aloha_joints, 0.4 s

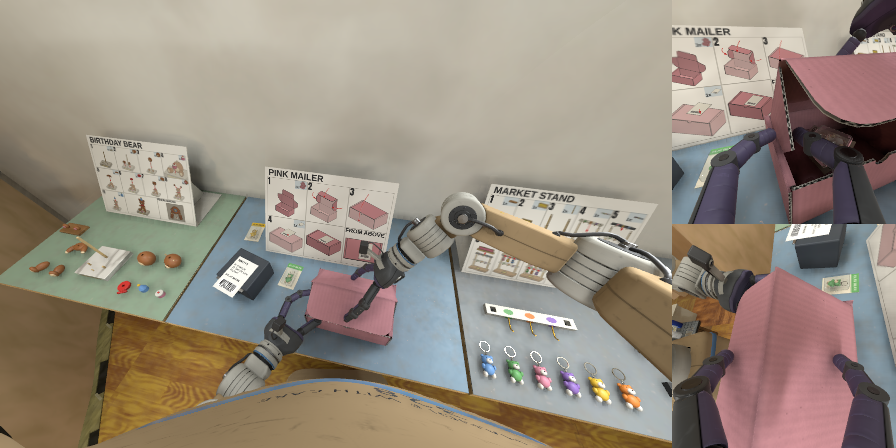R joints 57 25 -72 91 -67 2 161, 316 -32 157, -21 61 -76, 92 -15 -37, 116, tips 0 -67 146, 0 66 146. L joints -20 18 -44 98 18 9 94, 322 73 112, 86 -48 -18, -49 -87 0, 18, tips 0 18 146, 0 -17 146. Torso joints 626. Base. Camera 91 2 692, 64 2 -77, 3 -100 0
[-0.357, 0.311, -0.766, 1.709, 0.308, 0.151, 1.634, 0.14, 0.000, 0.018, 0.146, 0.000, -0.017, 0.146, 0.991, 0.437, -1.250, 1.589, -1.167, 0.027, 2.809, 0.92, 0.000, -0.067, 0.146, 0.000, 0.066, 0.146, 0.626, 0.000, 0.000, 0.000]

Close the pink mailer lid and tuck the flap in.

[-0.455, 0.372, -0.764, 1.782, 0.332, 0.193, 1.620, 0.23, 0.000, 0.024, 0.146, 0.000, -0.023, 0.146, 0.986, 0.439, -1.252, 1.601, -1.161, 0.010, 2.808, 0.84, 0.000, -0.065, 0.146, 0.000, 0.055, 0.146, 0.626, 0.000, 0.000, 0.000]
